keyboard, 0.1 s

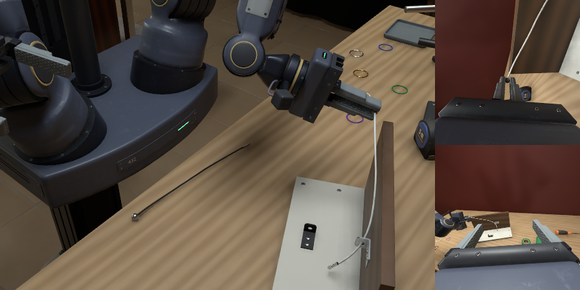R -214 307 465, 93 14 -34, -35 2 -94, 110. L 249 456 647, 92 29 -25, -28 96 7, 9. Camera 1439, 0 64 77, 100 0 0

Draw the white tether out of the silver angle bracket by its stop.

L> d4 r5 w11 x9
